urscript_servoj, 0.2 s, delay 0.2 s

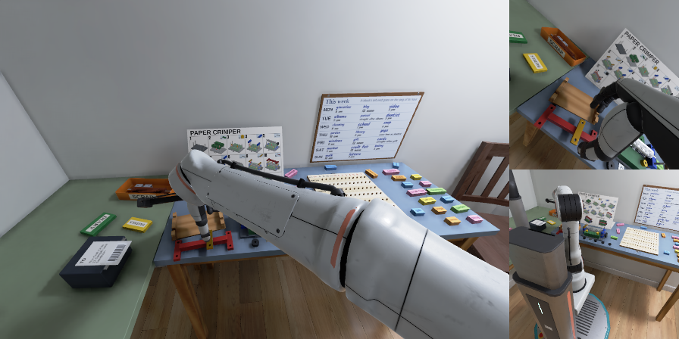R joints -39 -16 119 -41 55 31, 462 252 114, 0 0 -100, 99 10 0, 84, tips 21 13 177, 34 119 178, 9 119 178, -14 57 94, -31 56 84. Torso joints 290. Base. Camera 29 148 577, 84 -9 -54, -11 -99 0
servoj([-0.6724, -0.2832, 2.0841, -0.7119, 0.9678, 0.5325])
rq_move(97)
set_thumb([0.021, 0.013, 0.177])
set_index([0.034, 0.119, 0.178])
set_middle([0.009, 0.119, 0.178])
set_ring([-0.014, 0.057, 0.094])
set_little([-0.031, 0.056, 0.084])
set_torso([0.290])
set_base([0.000, 0.000, 0.0000])

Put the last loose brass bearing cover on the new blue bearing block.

servoj([-0.6690, -0.2670, 2.1542, -0.7067, 0.8655, 0.6014])
rq_move(98)
set_ring([-0.014, 0.057, 0.093])
set_little([-0.030, 0.056, 0.084])
set_base([0.000, 0.000, 0.0002])
